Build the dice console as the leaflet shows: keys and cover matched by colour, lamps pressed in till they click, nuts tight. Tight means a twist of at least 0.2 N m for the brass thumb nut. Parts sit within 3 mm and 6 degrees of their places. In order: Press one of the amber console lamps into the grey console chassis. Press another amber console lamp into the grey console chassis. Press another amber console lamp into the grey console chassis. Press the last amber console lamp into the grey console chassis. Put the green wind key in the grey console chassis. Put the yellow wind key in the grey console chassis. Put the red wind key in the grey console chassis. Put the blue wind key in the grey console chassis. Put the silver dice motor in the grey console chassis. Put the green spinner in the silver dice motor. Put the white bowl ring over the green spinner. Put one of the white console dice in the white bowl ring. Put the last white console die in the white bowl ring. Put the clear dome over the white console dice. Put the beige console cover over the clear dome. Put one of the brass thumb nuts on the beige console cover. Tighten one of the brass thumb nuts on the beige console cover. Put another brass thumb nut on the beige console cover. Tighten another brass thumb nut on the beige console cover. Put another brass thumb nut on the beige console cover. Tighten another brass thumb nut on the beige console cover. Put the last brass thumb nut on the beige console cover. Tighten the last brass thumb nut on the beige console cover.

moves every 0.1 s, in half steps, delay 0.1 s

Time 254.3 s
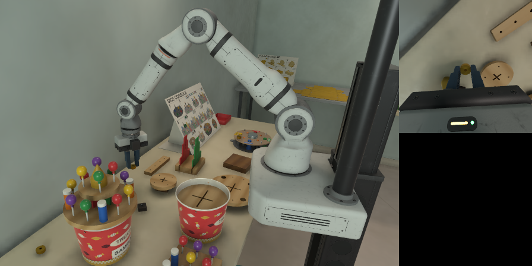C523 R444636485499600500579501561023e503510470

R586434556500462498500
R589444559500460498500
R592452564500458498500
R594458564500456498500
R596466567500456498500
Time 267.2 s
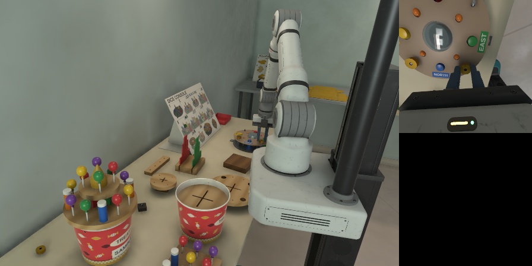C523 R586646574500600500595500470022e583507528

R500500500500616500500
R500500500500616500500
R500500500500616500500
R500500500500616500500
R500500500500616500500
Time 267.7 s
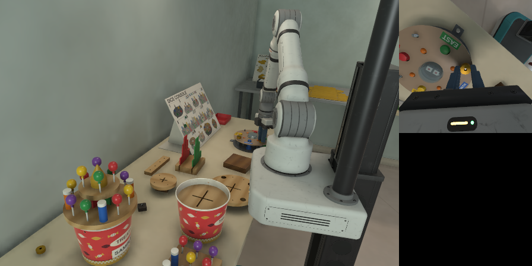C523 R586646574500600500521500402022e583507528

R500500500500616500500
R500500500500616500500
R500500500500616500500
R500500500500616500500
R500500500500608500500
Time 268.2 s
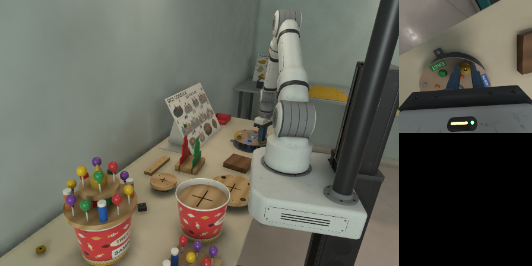C523 R586646574500600501425500434022e583507528

R500500500500570500500
hold
hold
R500500500500500500500
R500500500500500500510
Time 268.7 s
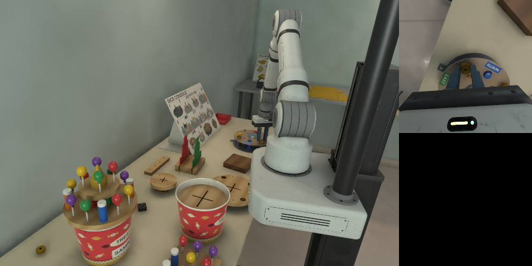C523 R586646574500600501402500480022e583507528

R500500500500500500508
hold
hold
R500500500500492500500
R500500500500454500500
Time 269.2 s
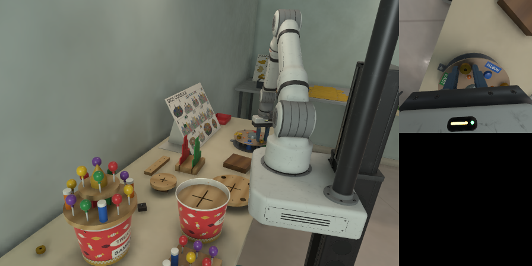C523 R586647574500600501402500480030e583507528

R500500500500412500500
R500500500500390500500
R500500500500384500500
R500500500500384500500
R500500500500384500500
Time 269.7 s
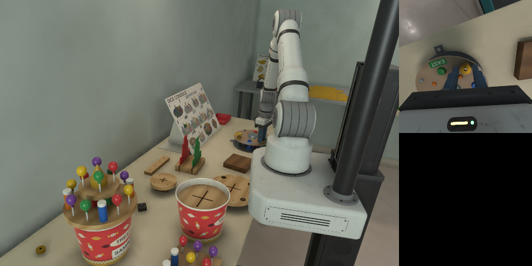C523 R586647574500600501450500413030e583507528

R500500500500384500500
R500500500500384500500
R500500500500384500500
R500500500500384500500
R500500498500384500500
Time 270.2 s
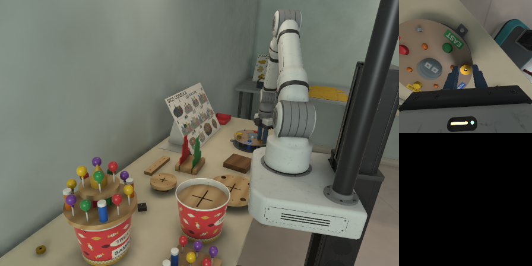C523 R586647574500600500551500414030e583507528

R500500498500384498500
R500500500500384498500
R500500502498384500500
R500500500498384500500
R500498500500384500500
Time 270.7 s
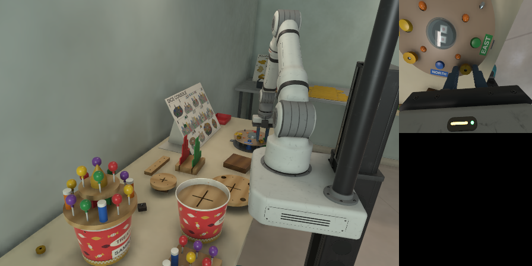C523 R586647574501600500600499503030e582507528

R500498500500384500500
R500500500500384500500
R500500500500384500500
R500500500500386500500
R500500500500386500500
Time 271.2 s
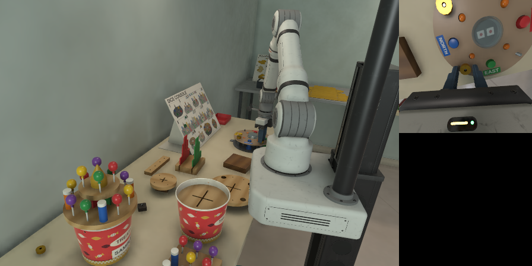C523 R586647574501600501547499588030e582507528

R500500500500384500500
R500500500500384500500
R500500500500384500500
R500500500500384500500
R500498500500392500470
